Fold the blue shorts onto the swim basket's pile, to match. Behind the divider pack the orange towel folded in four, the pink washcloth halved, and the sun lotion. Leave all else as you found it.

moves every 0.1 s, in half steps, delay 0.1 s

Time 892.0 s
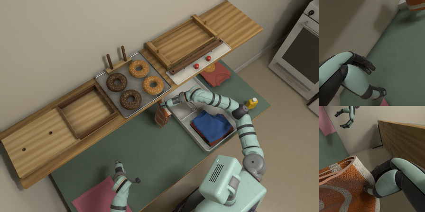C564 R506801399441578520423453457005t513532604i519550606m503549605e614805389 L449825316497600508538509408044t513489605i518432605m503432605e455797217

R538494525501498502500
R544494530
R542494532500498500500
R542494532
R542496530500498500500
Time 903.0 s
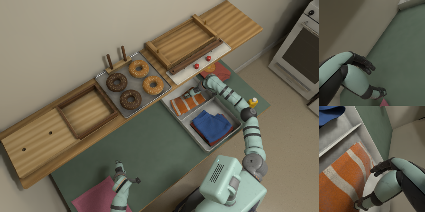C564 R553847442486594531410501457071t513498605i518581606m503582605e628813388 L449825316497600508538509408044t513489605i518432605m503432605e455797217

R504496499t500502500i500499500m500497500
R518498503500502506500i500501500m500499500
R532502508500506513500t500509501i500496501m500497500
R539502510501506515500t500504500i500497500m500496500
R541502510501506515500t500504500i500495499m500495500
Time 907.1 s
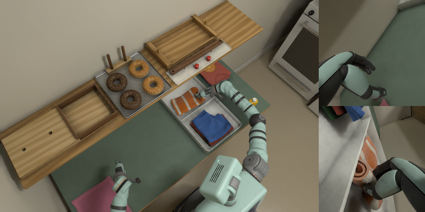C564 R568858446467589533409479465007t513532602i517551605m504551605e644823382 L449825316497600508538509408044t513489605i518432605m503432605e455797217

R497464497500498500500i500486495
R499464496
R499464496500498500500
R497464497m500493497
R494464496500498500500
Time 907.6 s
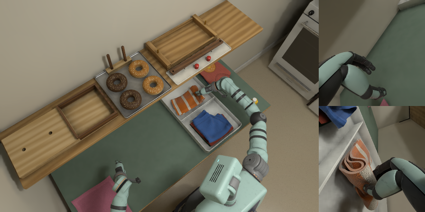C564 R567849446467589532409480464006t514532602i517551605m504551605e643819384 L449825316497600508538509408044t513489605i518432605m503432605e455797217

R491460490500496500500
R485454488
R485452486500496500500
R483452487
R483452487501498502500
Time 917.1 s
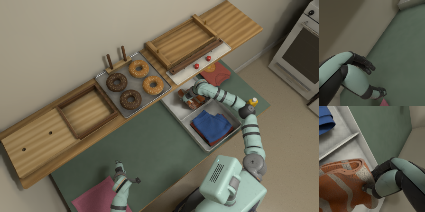C564 R543837430504586550416530456006t516531604i518550605m503548605e624805389 L449825316497600508538509408044t513489605i518432605m503432605e455797217

R485536486503500495500
R487534487503500495500
R487534485504500494500
R487530487504500494500
R493518492
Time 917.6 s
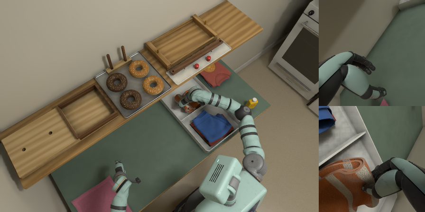C564 R539848427510584553417536457006t516531604i518550605m503548605e620809389 L449825316497600508538509408044t513489605i518432605m503432605e455797217

R499504496
hold
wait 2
R502496499499500498500
R501496497503500495500
R499494496506500487500
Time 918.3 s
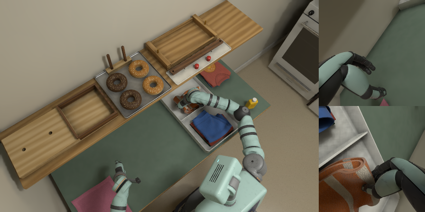C564 R538850426511584553418538457006t516531604i518550605m503548605e618810389 L449825316497600508538509408044t513489605i518432605m503432605e455797217

R497494497508500480500m500493497
R497494497510500480500
R499494496512500479500
R498494494510500480500
R499494496510500480500
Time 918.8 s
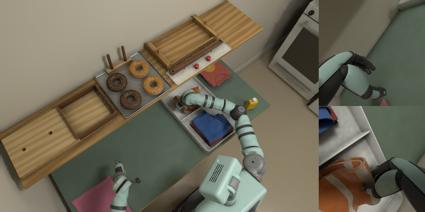C564 R537849426525575561427556461006t516530604i518549605m503547605e610807389 L449825316497600508538509408044t513489605i518432605m503432605e455797217

R497494497510500480500
R496494495510502480500t499521491
R498496494510502478500
R499496496510500478500
R499496496510500480500
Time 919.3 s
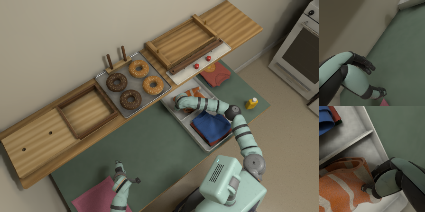C564 R537848426538564567438571467005t516530604i518549605m503547605e603805388 L449825316497600508538509408044t513489605i518432605m503432605e455797217

R496496495510502480500
R498496494508502480500i499486495
R498496494508500480500
R499498496510500480500
R499496498508500485500t499522491
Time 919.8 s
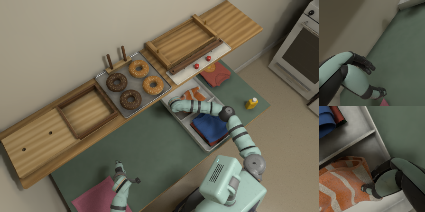C564 R536847425551547572454586476005t516529604i519548605m503546604e592803384 L449825316497600508538509408044t513489605i518432605m503432605e455797217

R501496497504500492500m501494498
hold
Ri498486494
Rm500494497
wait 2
R504498499
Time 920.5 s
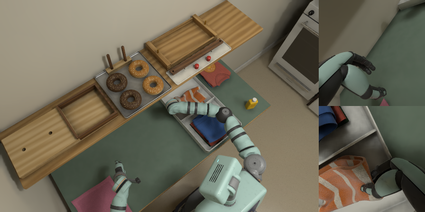C564 R536847425553543573459589478005t517529605i519548605m503546604e591803384 L449825316497600508538509408044t513489605i518432605m503432605e455797217

hold
R503498497
hold
R504498499
hold
R504500499496500508500
R501504497493502517500
R501506497492502520500
R504506499491500518500
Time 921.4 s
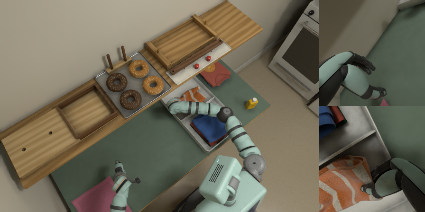C564 R535849424550549571452584475005t516529605i519548605m503546604e594804385 L449825316497600508538509408044t513489605i518432605m503432605e455797217

R504506499489500518500
R501506497490500520500
R501506497492500520500
R504508499492500520500
R502510499490500522500
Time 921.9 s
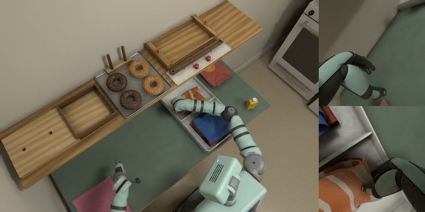C564 R535852424540564566438572468005t516530604i519549605m503546605e601807387 L449825316497600508538509408044t513489605i518432605m503432605e455797217

R502512499489500523500
R501514497487500525500
R503516497487500525500
R503516497487500525500
R502514499489500523500
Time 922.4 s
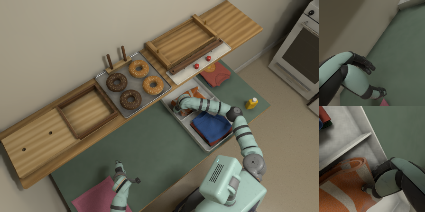C564 R534857423524578558424552461005t516530604i519549606m503547605e610812388 L449825316497600508538509408044t513489605i518432605m503432605e455797217

R502508499494500515500
hold
hold
R501500496497498503500
R498502494496496508500t499516494i498488495m501495497
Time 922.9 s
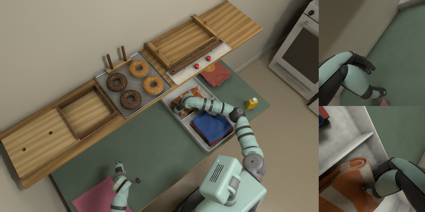C564 R534859423517582554420544459005t515531604i519549606m503548605e613814388 L449825316497600508538509408044t513489605i518432605m503432605e455797217

R499500496494498513500t498502499i498499499m501503499e508504499
R499496496492500515500t498498500i499501499
R499492496491500518500t498491500i499507499m500508499
R499492496490500520500t498495501i500502500m500503500
R499486496490500520500t499490500i500508500m500507500
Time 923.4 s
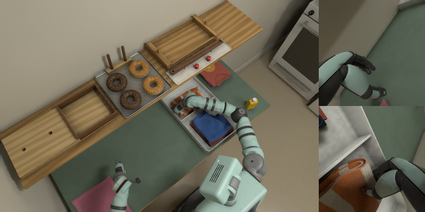C564 R533859422505587548416530455015t513526604i518554605m503554605e617816388 L449825316497600508538509408044t513489605i518432605m503432605e455797217

R501478496490500520500t499493500i500503500m500504500
R501460497494500513500t500491500i500507500m500511500
R504444501496500501500t500490500i500510500m500513500
R511444507499502492500t501493500m500509500
R517450513504504486500
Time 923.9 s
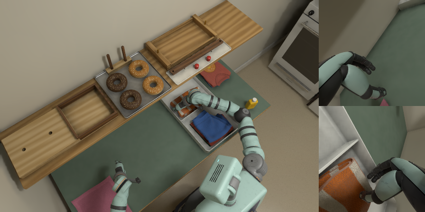C564 R532851422496590542413518454035t512515605i518562606m503564605e620814388 L449825316497600508538509408044t513489605i518432605m503432605e455797217

R520452516507504483500
R521452518507504483500t500499500
R523452518507504483500
R520456515505502484500
R513472508505502490500
